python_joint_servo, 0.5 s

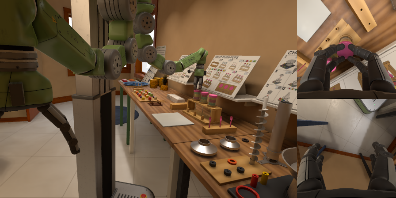R joints 92 -18 79 55 112 158 -25, 64 -605 237, 0 0 -100, 71 70 1, 126, tips 18 -74 147, 18 74 147, -18 74 147, -18 -74 147. L joints 38 11 39 65 115 153 -26, 457 487 201, 1 1 -100, 25 97 1, 7, tips 19 11 145, 18 -12 145, -18 -11 145, -18 11 145. Torso joints 790. Base. Camera 317 -829 415, -17 95 -24, 98 19 5
right.servo_j([1.607, -0.306, 1.379, 0.958, 1.950, 2.751, -0.435])
right.gripper.move(0.126)
right.move_thumb(0.018, -0.074, 0.147)
right.move_index(0.018, 0.074, 0.147)
right.move_middle(-0.018, 0.074, 0.147)
right.move_ring(-0.018, -0.074, 0.147)
left.servo_j([0.657, 0.195, 0.686, 1.132, 2.014, 2.673, -0.461])
left.gripper.move(0.007)
left.move_thumb(0.019, 0.011, 0.145)
left.move_index(0.018, -0.012, 0.145)
left.move_middle(-0.018, -0.011, 0.145)
left.move_ring(-0.018, 0.011, 0.145)
torso.move(0.790)
base.move(0.000, 0.000, 0.000)

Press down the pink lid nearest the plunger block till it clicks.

right.servo_j([1.609, -0.295, 1.373, 0.949, 1.952, 2.750, -0.436])
left.servo_j([0.596, 0.060, 0.987, 1.018, 1.830, 2.877, -0.536])
left.gripper.move(0.045)
left.move_thumb(0.018, 0.028, 0.147)
left.move_index(0.018, -0.030, 0.148)
left.move_middle(-0.018, -0.032, 0.147)
left.move_ring(-0.018, 0.031, 0.147)
